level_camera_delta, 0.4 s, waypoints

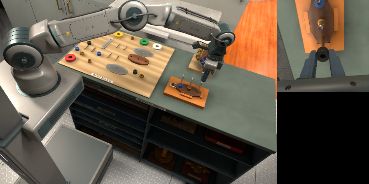R 354 638 655, 0 100 -1, 41 0 91, 21. Base. Camera 1585, 6 76 65, 100 -7 0

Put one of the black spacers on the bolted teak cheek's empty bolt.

R500507500500500500479 B500500500
